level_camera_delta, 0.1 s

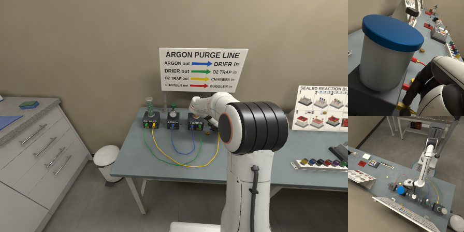R 292 601 623, 13 96 23, 99 -10 -12, 0, tips 23 50 155, 26 77 158, 9 64 88, -14 61 78, -31 60 71. Base. Camera 1491, 0 62 79, 100 0 0

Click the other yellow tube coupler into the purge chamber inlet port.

R501499509500500500500t504517492i503484490m500500500r499500501l500500500
